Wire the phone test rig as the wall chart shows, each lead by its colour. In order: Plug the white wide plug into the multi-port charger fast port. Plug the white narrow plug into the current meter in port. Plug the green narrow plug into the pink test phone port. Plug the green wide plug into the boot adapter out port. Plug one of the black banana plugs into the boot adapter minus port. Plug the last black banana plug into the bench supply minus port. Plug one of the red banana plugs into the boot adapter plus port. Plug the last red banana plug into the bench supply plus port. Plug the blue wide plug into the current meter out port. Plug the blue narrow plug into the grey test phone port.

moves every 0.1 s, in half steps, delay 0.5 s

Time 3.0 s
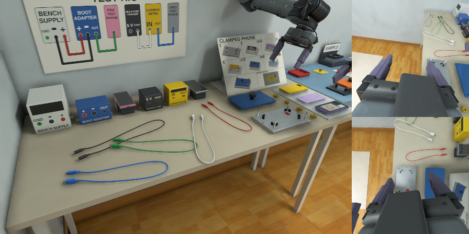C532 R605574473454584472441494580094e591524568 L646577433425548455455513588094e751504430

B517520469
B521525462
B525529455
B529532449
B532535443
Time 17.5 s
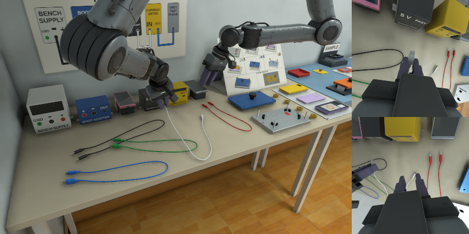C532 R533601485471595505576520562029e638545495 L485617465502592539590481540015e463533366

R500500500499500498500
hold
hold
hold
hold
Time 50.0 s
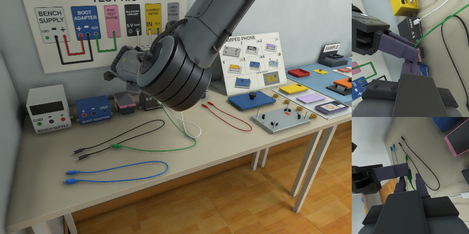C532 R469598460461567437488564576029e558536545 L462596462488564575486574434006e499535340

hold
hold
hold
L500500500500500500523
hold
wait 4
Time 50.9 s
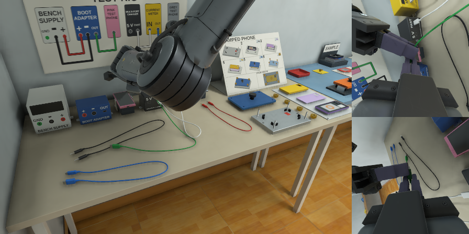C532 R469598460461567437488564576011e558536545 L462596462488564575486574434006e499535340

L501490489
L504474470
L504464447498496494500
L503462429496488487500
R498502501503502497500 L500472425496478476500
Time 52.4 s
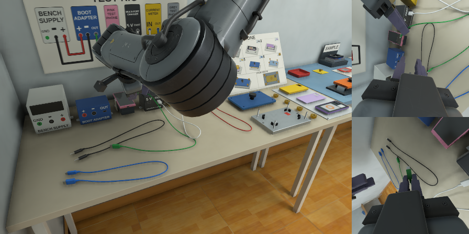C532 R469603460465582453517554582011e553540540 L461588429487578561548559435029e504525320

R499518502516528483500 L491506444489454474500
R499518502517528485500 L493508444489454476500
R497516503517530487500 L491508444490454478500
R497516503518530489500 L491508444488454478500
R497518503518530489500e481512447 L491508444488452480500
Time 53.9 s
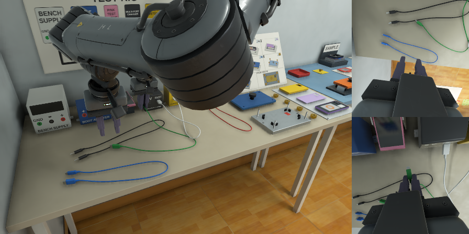C532 R466619464489597521590501544011e537551506 L454594381491598518589500546029e505516311

hold
hold
hold
hold
hold
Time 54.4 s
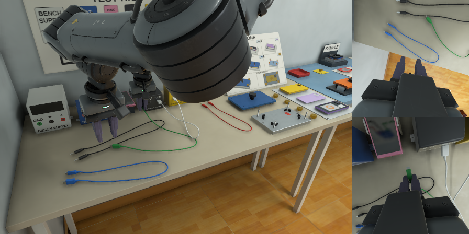C532 R465621465489597523591500541011e535550506 L454594379491598515585500553029e504515311

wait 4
R478506496
R458512491
R447518496 L498500499
R452526507
R467522517
R481510520
R490504517
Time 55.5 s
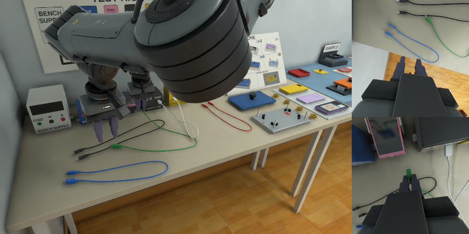C532 R461622465489597523591500541011e530549505 L454594379491598515585500553029e504515311

R494500514
R494498510
R495500512
R494500514
R494498516
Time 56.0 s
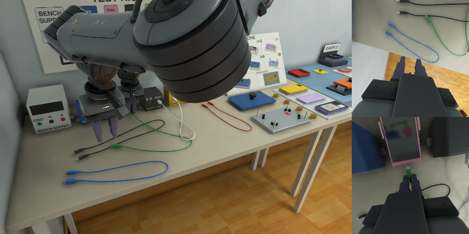C532 R452627468489597523591500541011e522546506 L454594379491598515585500553029e504515311

R491498519
R489498522
R491498521
hold
hold
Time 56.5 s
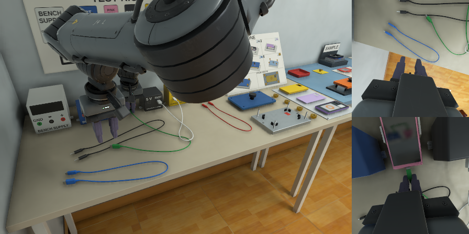C532 R452626469490597522591500541011e522545506 L454594378491598515585500553029e504515311

hold
R494498516 L492496525504506501500
R495498512 L486494547511510501500
R500496506 L480502564516512504500
R504496501 L477510568516516506500
R509494495 L477516575516518506500
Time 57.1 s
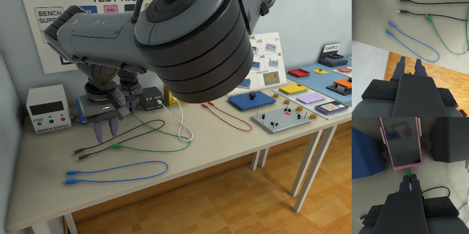C532 R452626469490597522591500541011e522545506 L454594378491598515585500553029e504515311

R514494492 L477518575518516505500
R520494488 L480520572518516505500
R523492485 L482522571517516508500
R528492482 L482524571517516508500
R532494481 L486524570517516508500
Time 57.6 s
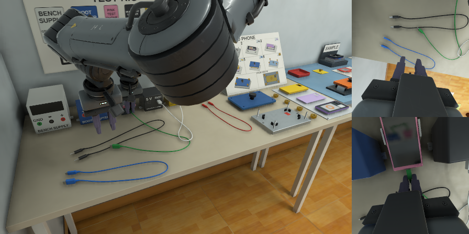C532 R452626470489597522591501541011e523546507 L449595393490596527591497542029e501520318

R520494490 L482524571517514510500
R510494497 L475522575519514509500
R512494497 L476522573519514509500
R515496494 L478524572518514512500
R515494496 L478526572518514512500
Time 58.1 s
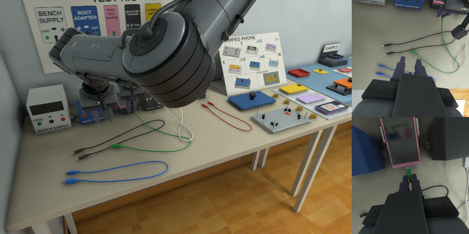C532 R456625467489597523591500541011e526547506 L443601413490589544596498527029e497526329

R514494498 L477524575518514512500
R514494498 L477522575518514512500
R514494498 L477524575518512514500
R514492498 L476526573518512514500
R515494500 L478526572516512512500
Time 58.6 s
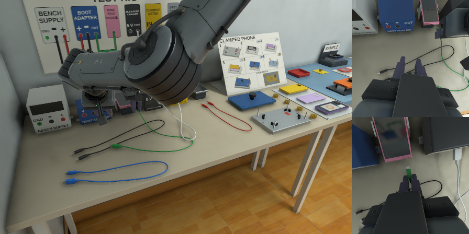C532 R460623466489597523591500541011e530549506 L436608436489578562599505511029e494532343

R513496501 L481518559513510511500
R508496500 L487514543511506509500
L493510521
hold
R500500500 L499500498500500500500
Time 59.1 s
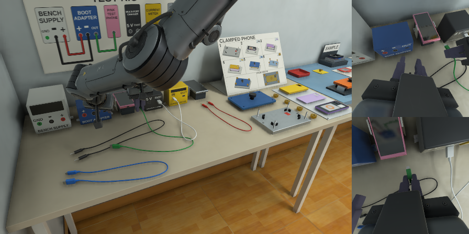C532 R464621466489597523591500541011e534550506 L430615455490566574599514501029e489533365

hold
hold
hold
hold
hold
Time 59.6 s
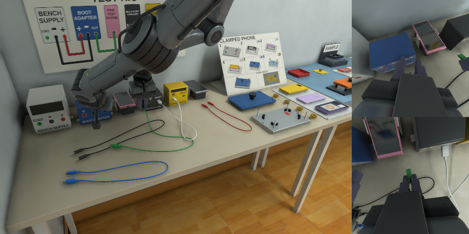C532 R465621466489597523591500541011e536550506 L428617463489561579598520498029e487531374

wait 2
R479506493507500502500 L491494496501500502500
R458514489514500505500 L483488492
R445520496522500511500 L474484488503502503500
R451528509527500513500 L476486490503502503500
R468522519521500509500 L484488494503502503500
R482510517510500506500 L488492495
R492504510 L493496498
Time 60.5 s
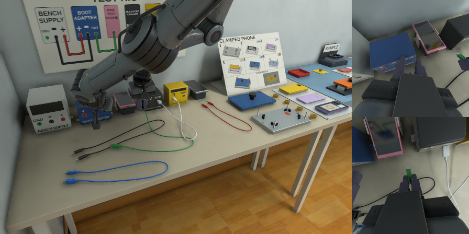C532 R463622465488596527591500541011e529548505 L427617462489560579598521498029e486531374

L498498501
hold
R499500498502500499500
R500500500
R500498500500500500500
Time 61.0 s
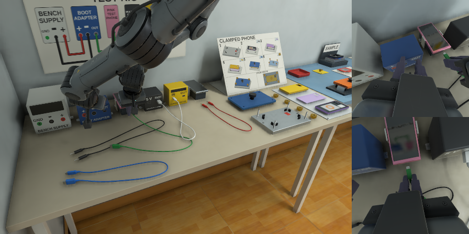C532 R453627468481588542591500541011e517543504 L421613460489558580597523497029e484528375

hold
hold
hold
hold
hold
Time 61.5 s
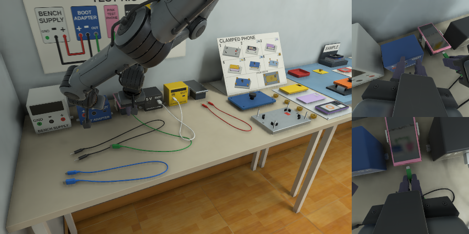C532 R452627468481588543591500541011e517543504 L421613460489558580597523497029e484528374

hold
R499500502
R497500505
hold
R499502502
R499502502
R498500507
R496498509
R495500512
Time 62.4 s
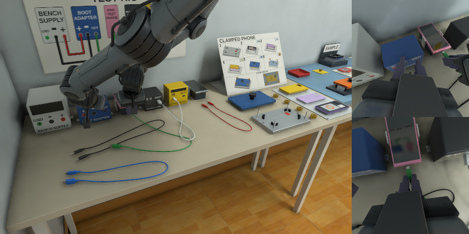C532 R452627468481588543591500541011e517543504 L421613460489558580597523497029e484528374

R494498514
R492498517
hold
R492498517
hold
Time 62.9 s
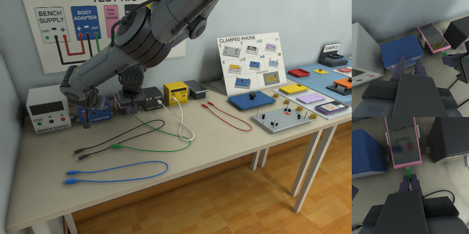C532 R452627469481589542591500541011e517543505 L422613459489558580597523497029e484528374

hold
R491498519
R490498524
R488496526
R487496528
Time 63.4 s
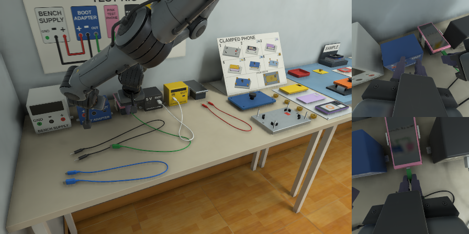C532 R452627469481589542591500541011e517543505 L422613459489558580597523497029e484528374

hold
R489496522
R494498514
R497500505
R500500500
R503500495
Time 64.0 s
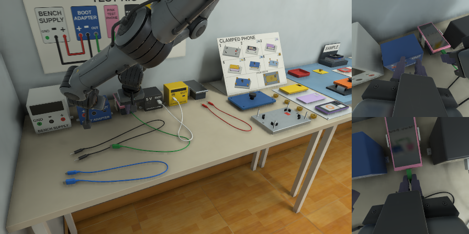C532 R451627470481589541591500541011e517543506 L422613459489559580597523497029e484528374

hold
R503500495
hold
hold
R503500495500500500518
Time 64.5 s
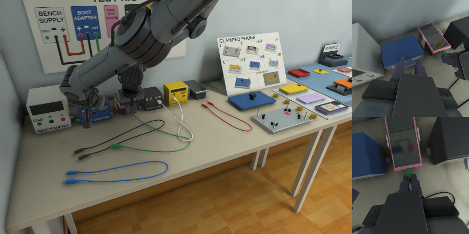C532 R451627470481588543591500541011e517543505 L421613460489558580597523497029e484528375

hold
hold
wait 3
R499494498 L506492492496506499500
R501484498 L518478474489516497500
R502472493 L525476456481526499500
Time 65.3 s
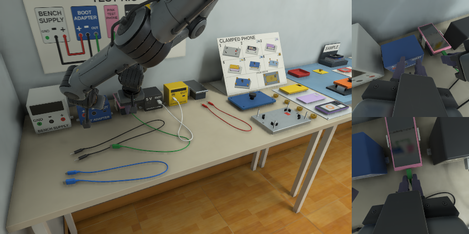C532 R452627470481588543591500541027e517543505 L421613460489558580597523497029e484528374

R504464491 L533488445476536503500
R505458488 L538498442472542505500
R506454484 L535506440474544509500
R509456479497496497500 L530510444475544515500
R512462482494488493500 L527512447474544518500
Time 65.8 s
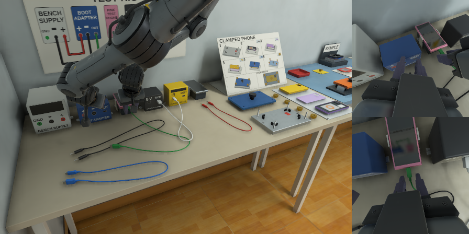C532 R452624469481588543591500541029e519544505 L424610456496563577597522488029e482526368

R513470486491482490500 L524514452474542520500
R513476488489480489500 L521516457477540521500
R515482486489478491500 L519516457477540521500
R515484486489478491500 L518516460475542521500e486476495
R511484489489478491500 L515518463475540521500
